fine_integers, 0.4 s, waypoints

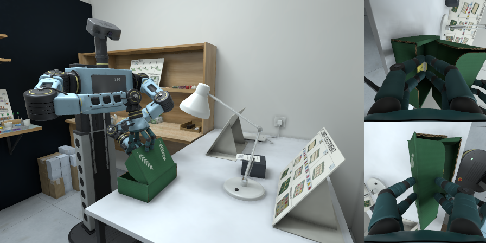R 443 -54 921, 26 6 -96, -94 -23 -26, 34, tips 19 -25 130, 19 26 130, -19 26 131, -19 -25 130. L 359 14 836, 86 19 -48, 46 12 88, 0, tips 19 6 132, 19 -7 132, -19 -6 132, -19 8 132. Base. Camera 1084 -568 1212, -63 75 -21, 77 64 1
44326,-5400,92071,-22964,18056,-2407,3423,1874,-2490,13039,1857,2553,13036,-1857,2563,13072,-1857,-2488,13048,35881,1409,83625,13969,17711,10436,0,1852,615,13202,1857,-743,13200,-1857,-640,13164,-1857,764,13155,0,0,0

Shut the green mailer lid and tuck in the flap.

43318,-5699,90519,-22475,17654,-3096,3066,1874,-2377,13038,1857,2441,13030,-1857,2455,13070,-1857,-2374,13047,35999,1623,82679,13884,17596,10772,0,1852,115,13002,1857,-89,12992,-1857,-40,12964,-1857,264,12955,0,3,-4
